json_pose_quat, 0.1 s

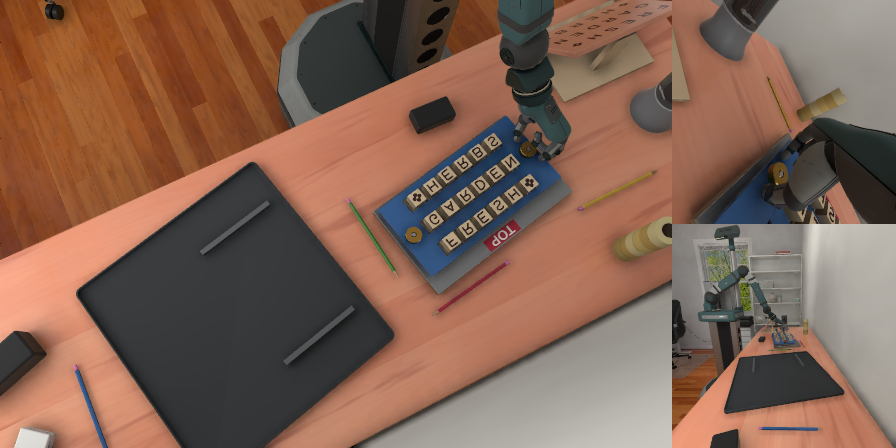R -38 557 802, 19 8 -98, -42 91 0, 27, tips 17 18 124, 15 76 125, 6 44 71. Base. Camera 477 768 1849, -10 -22 -97, -90 44 0
{"arm": {"position": [-0.038, 0.557, 0.802], "rotation": [0.100, -0.213, 0.972, 0.020], "gripper": 0.027, "thumb": [0.017, 0.018, 0.124], "index": [0.015, 0.076, 0.125], "middle": [0.006, 0.044, 0.071]}, "base": [0.000, 0.000, 0.000]}

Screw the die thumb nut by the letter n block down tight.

{"arm": {"position": [-0.038, 0.555, 0.797], "rotation": [0.138, -0.264, 0.954, 0.033], "gripper": 0.018, "thumb": [0.016, 0.027, 0.123], "index": [0.016, 0.067, 0.124], "middle": [0.006, 0.044, 0.073]}}
